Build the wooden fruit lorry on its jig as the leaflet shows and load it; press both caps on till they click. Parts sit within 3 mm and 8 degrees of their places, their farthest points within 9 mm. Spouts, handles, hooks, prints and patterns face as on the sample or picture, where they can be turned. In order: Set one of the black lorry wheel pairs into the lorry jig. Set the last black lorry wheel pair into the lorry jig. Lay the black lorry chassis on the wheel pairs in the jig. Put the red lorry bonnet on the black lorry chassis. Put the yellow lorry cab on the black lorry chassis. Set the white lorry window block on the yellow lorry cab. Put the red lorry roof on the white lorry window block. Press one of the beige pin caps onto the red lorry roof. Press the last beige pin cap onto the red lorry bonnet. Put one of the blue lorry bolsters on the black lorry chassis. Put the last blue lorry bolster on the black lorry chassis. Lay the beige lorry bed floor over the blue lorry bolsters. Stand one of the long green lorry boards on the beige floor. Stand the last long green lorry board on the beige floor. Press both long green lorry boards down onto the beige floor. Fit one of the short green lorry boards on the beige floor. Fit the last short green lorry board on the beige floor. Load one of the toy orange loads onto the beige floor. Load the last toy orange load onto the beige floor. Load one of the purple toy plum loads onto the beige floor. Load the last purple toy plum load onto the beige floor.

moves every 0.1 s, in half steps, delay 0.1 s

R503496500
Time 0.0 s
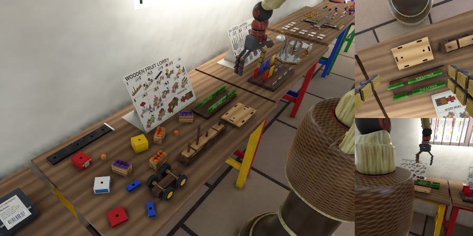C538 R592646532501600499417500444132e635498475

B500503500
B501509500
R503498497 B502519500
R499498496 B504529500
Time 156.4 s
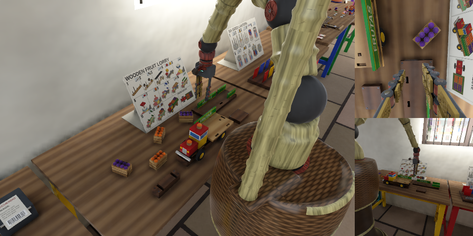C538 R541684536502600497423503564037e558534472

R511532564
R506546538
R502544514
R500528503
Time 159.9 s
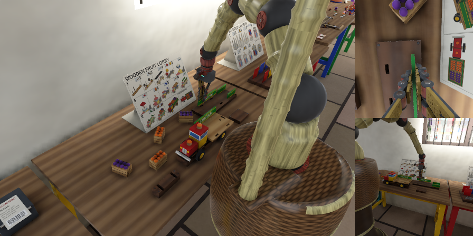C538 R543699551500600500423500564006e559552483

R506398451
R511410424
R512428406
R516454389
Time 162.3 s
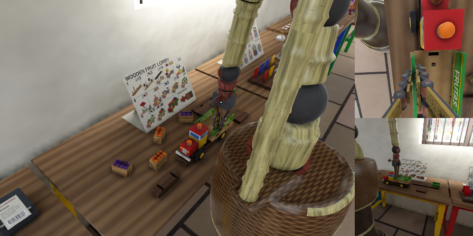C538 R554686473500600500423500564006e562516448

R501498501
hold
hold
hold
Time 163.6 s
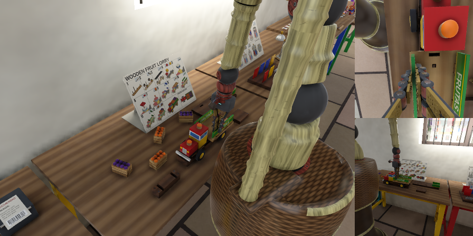C538 R554689473501600500423501563006e561518450

R502498496504500507500
R506496494510500513511
R507494496508500512500
hold
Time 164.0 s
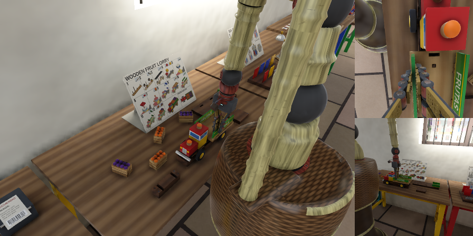C538 R555689473495600503423494563006e564518447

R501496499501500501500
hold
hold
hold
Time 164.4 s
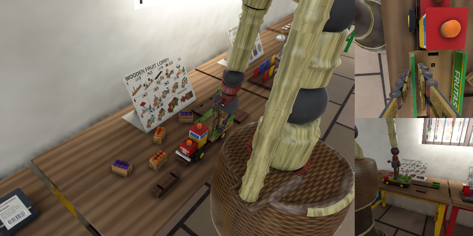C538 R555689473494600505423493563017e566519442

R503490494
R502480496500500500540
R501462499500500500540
R501446501500500500540
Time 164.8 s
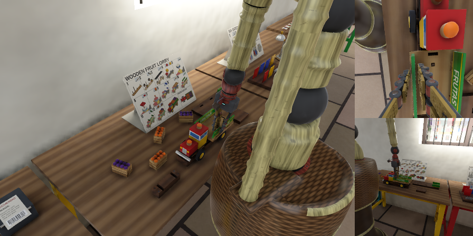C538 R555686473494600505423493563017e567518442

R500440514499500499540
R498446532497500497540
R493470559494500494540
R489496579493500493540
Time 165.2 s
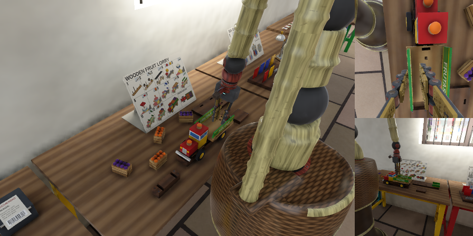C538 R554676477495600504423494563029e567509441

R492524573494500494540
R496538554497500494540
R501538524499500496540
R500526508501500499537
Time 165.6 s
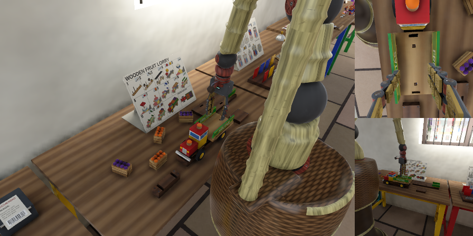C538 R553681491500600499423500563064e564514451

R500512497
hold
R500498497
hold
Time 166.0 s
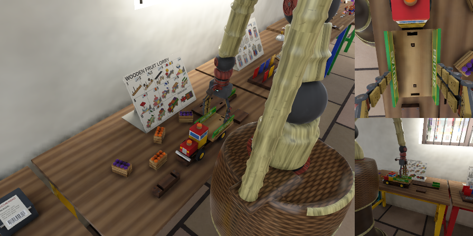C538 R553684491500600500423500563097e563517454

hold
R501502499
R501506499
R500510497
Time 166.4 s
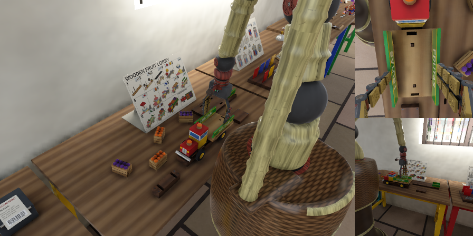C538 R553685491500600500423500563097e563517454

R500510497
R500508497
R501508499
R503514497
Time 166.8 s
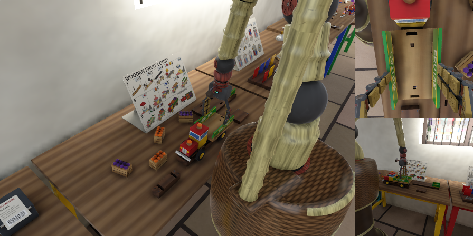C538 R552686491500600500423500563097e562519456

R502516496
R502514496
hold
hold
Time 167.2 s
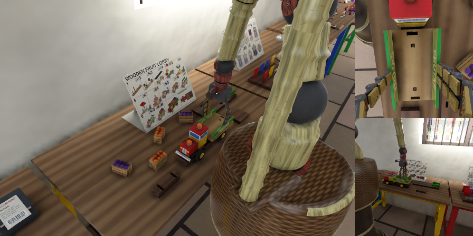C538 R553688491500600500423500564098e562520457

hold
R501502499500500500504
R503496497
R503488497
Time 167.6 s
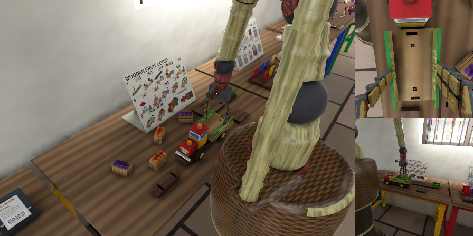C538 R553688491500600500423500564097e562520457

R503480500501500499513
R508474517
R516476534500496500500
R530484560500488500500
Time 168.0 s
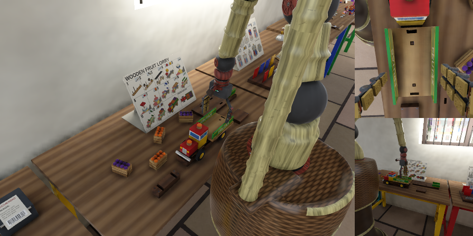C538 R554684493500600500423500563110e563518455

R537490583500476500500
R545496603500458500500
R551502612500442500500
R553504617501430499500
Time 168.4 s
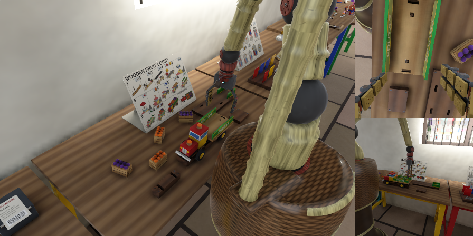C538 R561683510500600499411500545110e568520461

R553504617501426499500
R553504617501424499500
R552504616503422500500
R552504616504422499500
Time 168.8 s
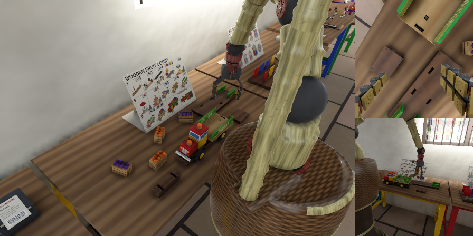C538 R572685535500600499400500495110e575530472

R552504616504422499500
R552504616503424497500
R551506615501428499500
R548514612503442500500
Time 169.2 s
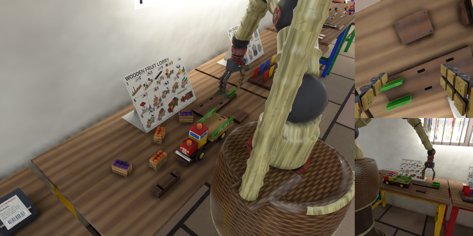C538 R583687559500600499417499444110e582542482

R543522600503458500500
R535532575504474499500
R521538549504486499500
R509536521
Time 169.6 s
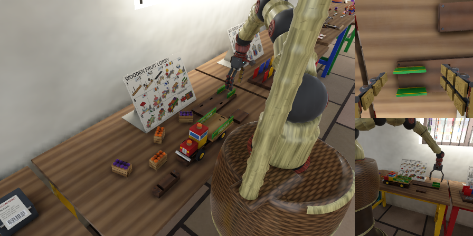C538 R591693578499600499435499424110e587561491

R501524504
R499510496
hold
hold
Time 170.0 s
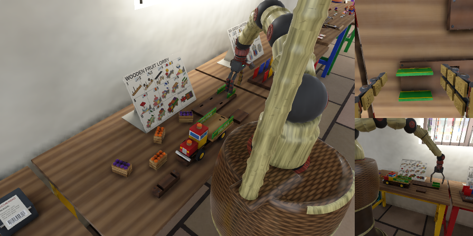C538 R592698580500600500436500423110e587568493

hold
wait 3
R497494494
hold
hold
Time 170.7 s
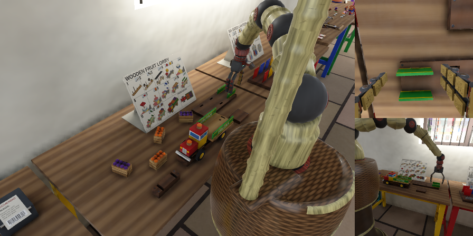C538 R591698580500600500436500423110e587567493

hold
R499506496
R497514497
R497522497
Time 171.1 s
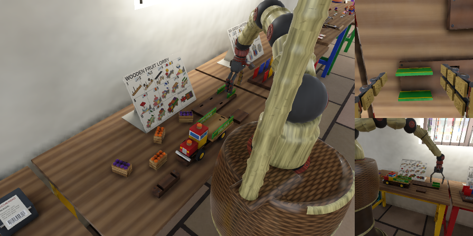C538 R591699579500600500436500423110e587568493

R497518500500500500470
R500512497
R499504496
hold
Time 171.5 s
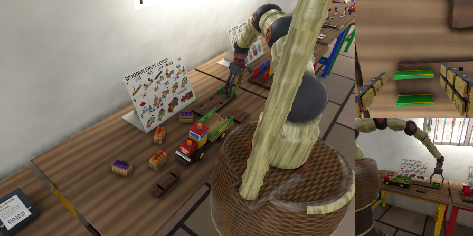C538 R591703580500600500436500423107e587572494

hold
hold
R500496497
hold
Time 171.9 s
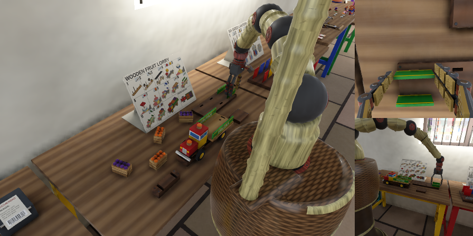C538 R591703580500600500436500423088e587572494

hold
R500496497501500499490
hold
hold
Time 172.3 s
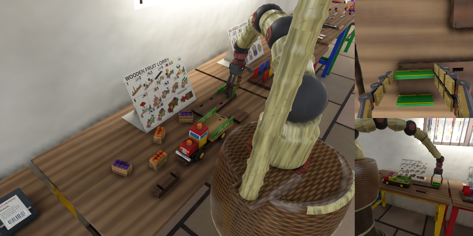C538 R591703580500600500436500423087e587572494

R500488497500500500500
R499476496
R497452494500498500500
R495432486500496500500
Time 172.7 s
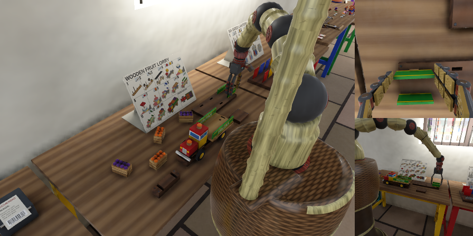C538 R591701580500600500436500423087e587570493

R484416466500490500500
R472414441500484500500
R457426414500472500500
R449442394497460500500
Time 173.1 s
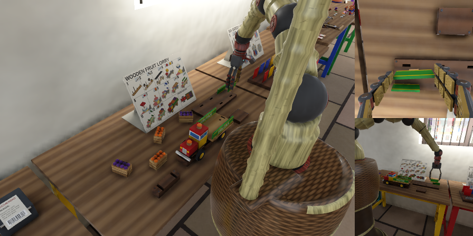C538 R587685572500600501443501418087e585554488

R444462382497450500500
R444472382497444500500
R442478381497440500500
R442478381497438500500
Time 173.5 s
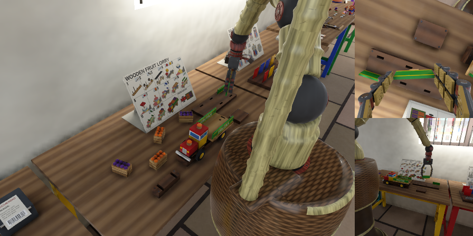C538 R576678549500600501475501403087e579534477

R441478380497438500500
R440478378497440500500
R441476380499440499500
R442476381499440499500
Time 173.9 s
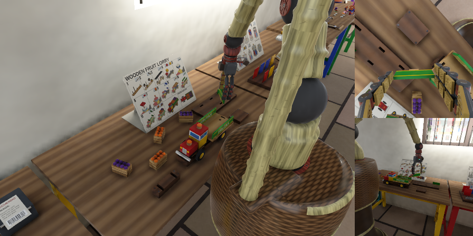C538 R564674525500600501517501401087e573521465

R442478381499440501500
R441478380499440501500
R441478380497444500500
R442480381497448500500
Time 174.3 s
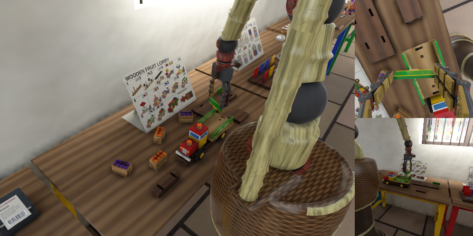C538 R553670502500600501556501417087e567511451

R445492387497460500500
R449508397499472501500
R461528421499482501500
R474540450
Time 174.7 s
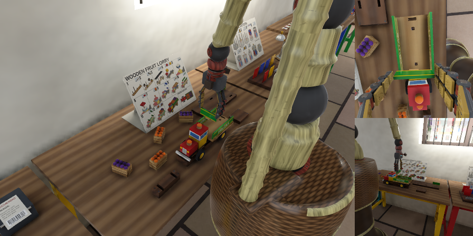C538 R542670480501600501575500434087e560506439

R489540474497496503500
R497528491
R501512499
hold
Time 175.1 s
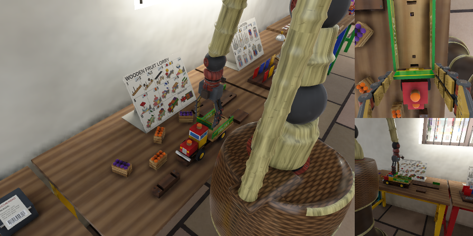C538 R540677475500600500577500437087e556510441

hold
hold
R501498499
R503500500
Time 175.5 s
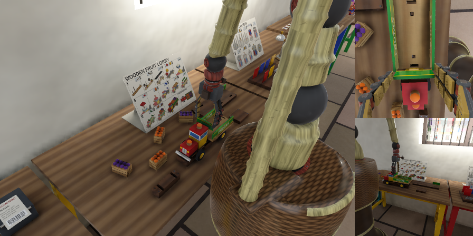C538 R540677475500600500577500436087e556510441

R504500502
R504500502
hold
hold
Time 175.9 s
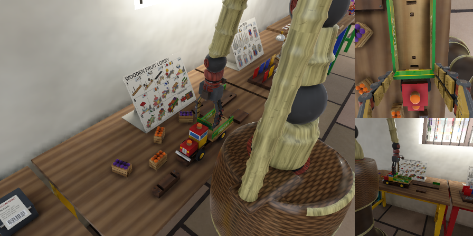C538 R540678476500600500577500437087e556510442

R501496499
hold
R503500497
R503506497
R503510497499500499500
R501510499
R501508499
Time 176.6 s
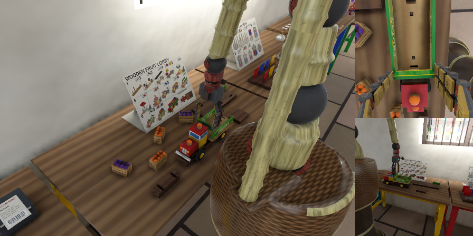C538 R540679475500600499577500436087e555511443

R501508499
R501508499
R501510499
R501510499
